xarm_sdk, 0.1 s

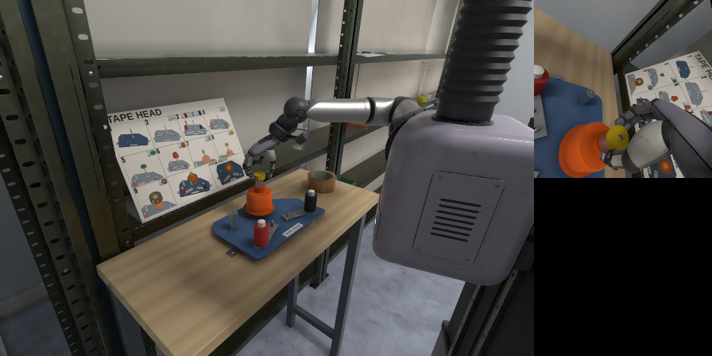R 431 -247 1042, -1 0 -100, 88 47 -1, 36, tips 12 15 105, 20 63 106, 5 64 106, -8 34 55. Base. Camera 148 439 1370, 33 -85 -41, -93 -37 2
arm.set_servo_cartesian([430.8, -246.8, 1042.5, -179.2, -0.2, 118.1])
arm.set_gripper_position(378)
arm.move_thumb(12.3, 14.9, 104.5)
arm.move_index(20.0, 62.9, 105.7)
arm.move_middle(5.3, 63.7, 105.7)
arm.move_ring(-8.1, 33.8, 55.4)
base.move(0.0, 0.0, 0.0)

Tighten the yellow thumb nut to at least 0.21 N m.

arm.set_servo_cartesian([432.4, -248.0, 1044.0, -179.7, 0.3, 153.6])
arm.set_gripper_position(372)
arm.move_thumb(12.2, 15.0, 104.5)
arm.move_index(20.9, 63.2, 105.6)
arm.move_middle(5.3, 63.5, 105.6)
arm.move_ring(-8.1, 33.8, 55.6)
base.move(-0.1, 0.0, 0.0)
